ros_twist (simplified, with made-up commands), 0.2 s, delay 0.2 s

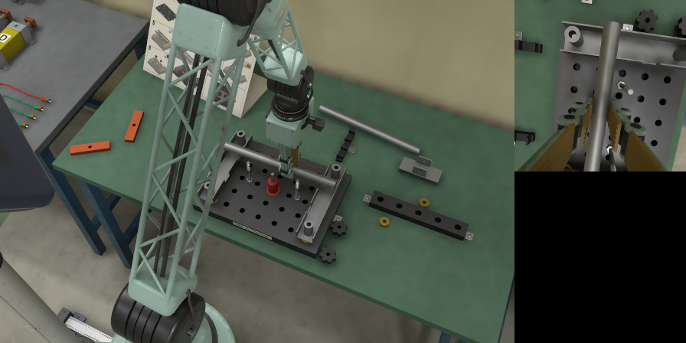R 560 -216 117, -1 -1 -100, -95 32 0, 26. Base. Camera -335 -282 1368, 57 10 -82, 12 -99 -4

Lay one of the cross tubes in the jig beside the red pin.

twist: {linear: {x: 0.001, y: 0.001, z: -0.028}, angular: {x: 0.08, y: -0.03, z: 0.00}}
gripper: {position: 0.016}
cmd_vel: {linear: {x: 0.000, y: 0.000}, angular: {z: 0.00}}
